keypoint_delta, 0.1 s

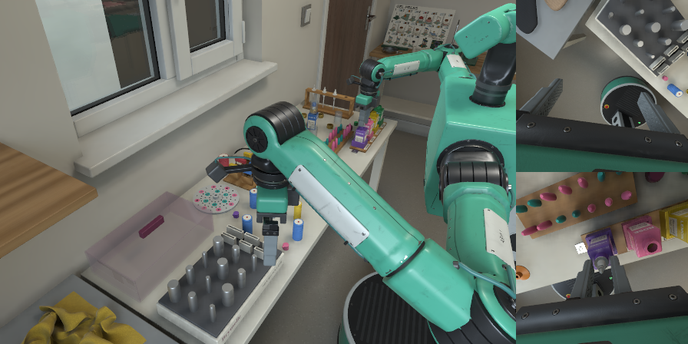R 417 669 1334, 0 100 -1, 64 1 77, 24. L 21 468 490, -2 100 -1, 3 1 100, 110. Base. Camera 783, 0 56 83, 100 0 0

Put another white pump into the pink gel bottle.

R499495500 L500500500 B500500500
